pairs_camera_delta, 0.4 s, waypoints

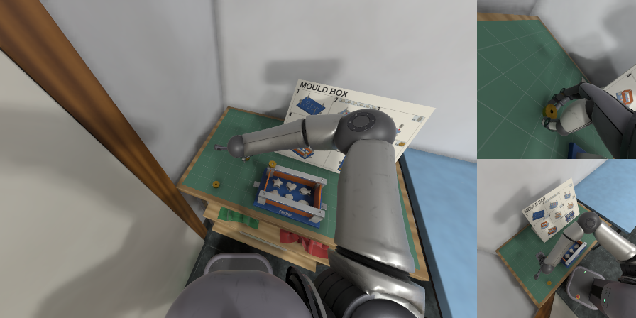R 35 -10 676, 0 58 82, 47 -72 51, 22, tips 12 20 104, 20 53 106, 6 55 105, -9 34 54. Base. Head 0 54. Camera 1351, 0 -58 -81

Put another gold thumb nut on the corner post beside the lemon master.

position x=+17 y=-42 z=-71 rotation rx=+0.0 ry=-6.4 rz=-8.8 grip=-15 thumb thumb_x=+1 thumb_y=+10 thumb_z=-2 index index_x=-1 index_y=-6 index_z=-1 middle middle_x=-1 middle_y=-4 middle_z=-1 ring ring_x=+0 ring_y=+0 ring_z=-3 | base forward=+0 left=+0 turn_left=+0.0
